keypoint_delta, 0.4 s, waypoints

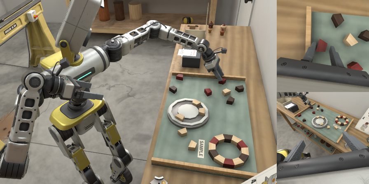R -202 562 718, 78 52 34, 50 -20 -84, 110. L 405 869 1176, 51 83 -23, -42 0 -91, 40. Base. Camera 925, -4 63 78, 100 7 0

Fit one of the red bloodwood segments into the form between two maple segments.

R500500500 L509516504489500490499500485 B500500500
